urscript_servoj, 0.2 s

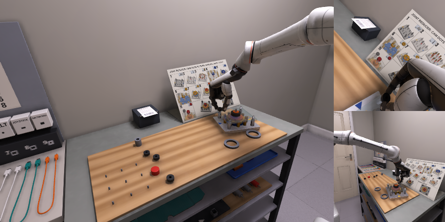R joints 34 19 88 12 53 -62, 645 -290 889, -4 -1 -100, 100 1 -4, 9, tips 21 45 177, 22 88 178, 9 63 98, -14 59 88, -31 58 79. Torso joints 332. Base. Camera 187 414 1257, 71 -56 -42, -65 -76 -8
servoj([0.5895, 0.3345, 1.5428, 0.2075, 0.9269, -1.0858])
rq_move(238)
set_thumb([0.021, 0.045, 0.177])
set_index([0.022, 0.088, 0.178])
set_middle([0.009, 0.063, 0.098])
set_ring([-0.014, 0.059, 0.088])
set_little([-0.031, 0.058, 0.079])
set_torso([0.332])
set_base([0.000, 0.000, 0.0000])

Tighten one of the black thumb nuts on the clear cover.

servoj([0.5883, 0.3341, 1.5421, 0.2047, 0.9284, -1.0827])
rq_move(225)
set_thumb([0.020, 0.040, 0.177])
set_index([0.023, 0.093, 0.178])
set_ring([-0.014, 0.059, 0.087])
set_little([-0.030, 0.058, 0.078])
set_base([0.000, 0.000, 0.0002])
